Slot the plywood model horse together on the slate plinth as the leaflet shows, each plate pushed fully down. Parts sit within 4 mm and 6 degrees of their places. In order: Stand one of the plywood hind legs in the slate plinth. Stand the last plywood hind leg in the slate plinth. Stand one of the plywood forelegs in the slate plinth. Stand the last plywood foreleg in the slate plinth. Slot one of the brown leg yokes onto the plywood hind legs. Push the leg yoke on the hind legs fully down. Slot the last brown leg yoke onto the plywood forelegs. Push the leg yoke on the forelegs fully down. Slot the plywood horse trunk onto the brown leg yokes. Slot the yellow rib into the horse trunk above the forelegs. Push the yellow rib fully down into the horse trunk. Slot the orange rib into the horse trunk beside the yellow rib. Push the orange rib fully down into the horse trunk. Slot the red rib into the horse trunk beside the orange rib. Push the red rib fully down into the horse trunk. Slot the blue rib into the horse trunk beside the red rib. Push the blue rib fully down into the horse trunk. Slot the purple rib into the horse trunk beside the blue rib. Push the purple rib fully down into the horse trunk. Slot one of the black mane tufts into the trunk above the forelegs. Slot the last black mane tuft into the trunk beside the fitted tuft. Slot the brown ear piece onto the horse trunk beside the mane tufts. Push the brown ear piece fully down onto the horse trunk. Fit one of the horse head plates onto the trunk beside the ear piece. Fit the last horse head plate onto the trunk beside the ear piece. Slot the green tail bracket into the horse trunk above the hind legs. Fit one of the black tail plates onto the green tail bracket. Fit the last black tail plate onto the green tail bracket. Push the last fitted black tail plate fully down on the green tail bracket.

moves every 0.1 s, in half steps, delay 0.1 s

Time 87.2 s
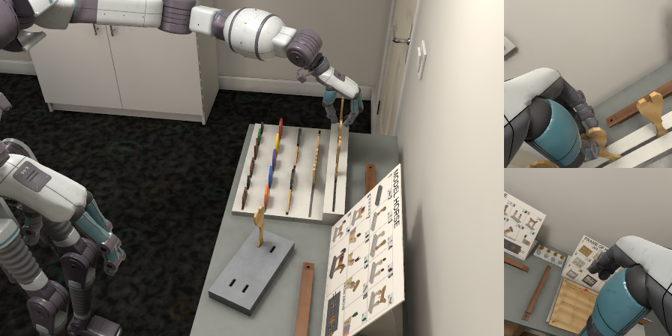C541 R432655387501600500595499469119t521486652i530630654m506630655e308654376 L566747595504600501401504517016t522460653i534425654m509424654e440690659

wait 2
L500504500i500501500m500501500
L500506498t500497500i500505500m500504500
hold
Li500505500m500504500
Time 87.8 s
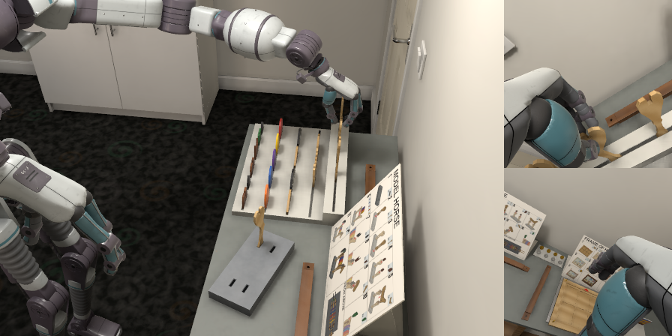C541 R432655387501600500595499469119t521486652i530630654m506630655e308654376 L566748595504600501401504517014t522460653i534426655m509425654e440690659

Lt500497501i500505500m500504501
Li500505500m500504501
Lt500497500i499505500m500505500
Lt500497500i499501500m500505500
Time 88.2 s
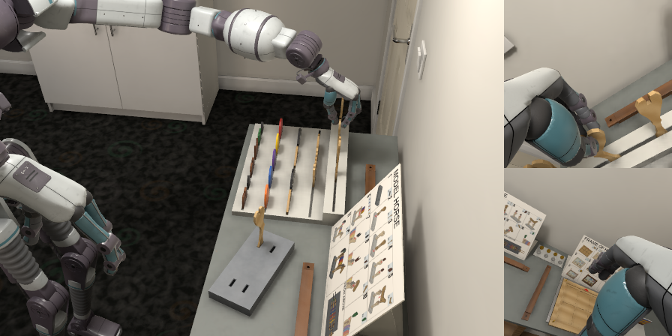C541 R432655387501600500595499469119t521486652i530630654m506630655e308654376 L566748594504600501402504517005t522457653i534432655m509431655e440690658

Lt501489496i498506497m500505497
Lt502478492i498511495m499509494
Lt503470487i497515493m499513492
hold
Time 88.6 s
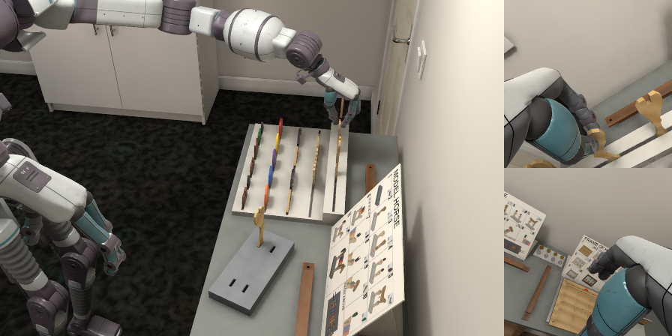C541 R432655387501600500595499469119t521486652i530630654m506630655e308654376 L566748594504600501401503517001t522454653i534433654m509433654e440690658

L500498502
hold
L500498500
Le502492502
